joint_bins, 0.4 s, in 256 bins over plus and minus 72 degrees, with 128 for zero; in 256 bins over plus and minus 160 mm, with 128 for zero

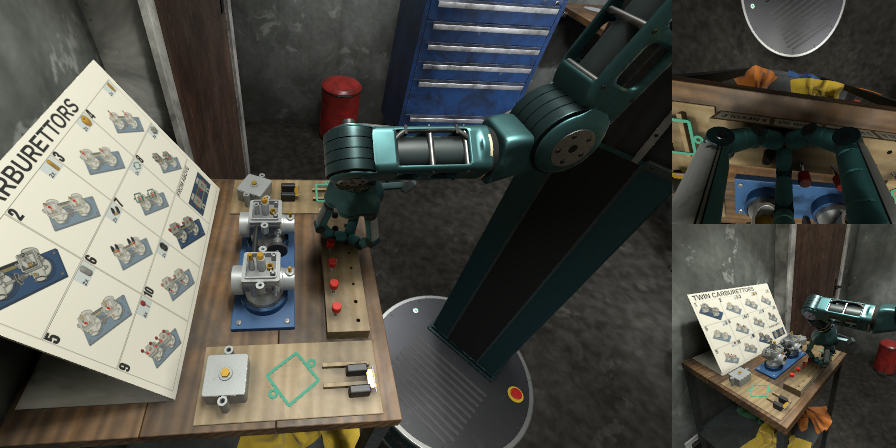R joints 35 10 81 -37 -106 -70, 307 -239 25, 0 0 -100, 87 49 0, 3, tips 0 -9 137, 9 5 137, -9 5 137. Torso joints 836. Base. Camera 657 40 520, -52 -46 -72, -72 69 8

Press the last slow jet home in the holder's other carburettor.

128 128 128 128 128 128 0 128 128 126 128 128 126 128 128 126 128 128 128 128
